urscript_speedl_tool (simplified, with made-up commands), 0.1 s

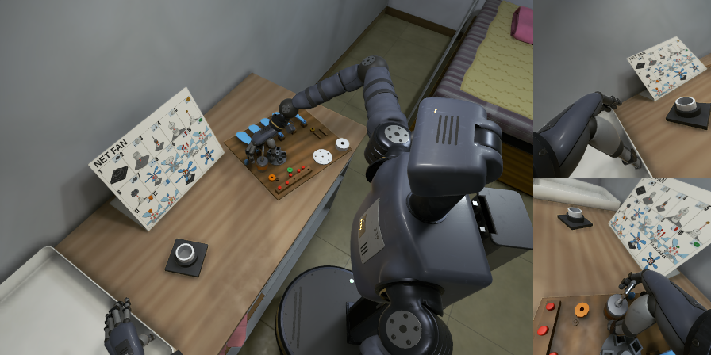R 32 1019 797, 6 95 -30, -98 0 -18, 63, tips 15 8 124, 24 86 125, 6 86 125, -10 40 66, -22 39 60. L -293 937 182, -10 82 56, 60 50 -62, 96, tips 15 12 123, 21 -106 124, 4 -106 125, -13 -107 122, -28 -104 102. Base. Camera 1088, 4 82 57, 100 -5 0

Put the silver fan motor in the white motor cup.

right: speedl(in_tool([-0.009, 0.000, 0.023, 0.00, 0.00, 0.00]), a=5)
right: rq_move(88)
right: set_thumb([0.000, 0.000, 0.000])
right: set_index([0.000, 0.000, 0.000])
right: set_middle([0.000, 0.000, 0.000])
right: set_ring([0.000, 0.000, 0.000])
right: set_little([0.000, 0.000, 0.000])
left: speedl(in_tool([0.000, 0.000, 0.000, 0.00, 0.00, 0.00]), a=5)
left: rq_move(0)
left: set_thumb([0.000, 0.000, 0.000])
left: set_index([0.000, 0.000, 0.000])
left: set_middle([0.000, 0.000, 0.000])
left: set_ring([0.000, 0.000, 0.000])
left: set_little([0.000, 0.000, 0.000])
set_base([0.000, 0.000, 0.00])
